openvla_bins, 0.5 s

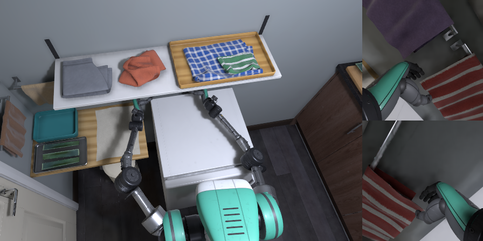R 48 -206 1485, -94 -32 13, 35 -82 45, 32, tips 15 23 124, 21 70 126, 4 71 126, -13 71 122, -28 73 109. L -191 -161 1436, 65 -64 40, 76 57 -32, 60, tips 15 -10 124, 21 -84 125, 4 -84 125, -12 -85 121, -28 -87 109. Base. Camera 1360, 4 -47 -88

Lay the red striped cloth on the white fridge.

114 128 127 128 128 128 87 128 128 128 128 128 128 128 128 128 128 128 128 128 128 128 138 125 130 128 128 128 158 128 128 128 128 128 128 128 128 128 128 128 128 128 128 128 128 128 128
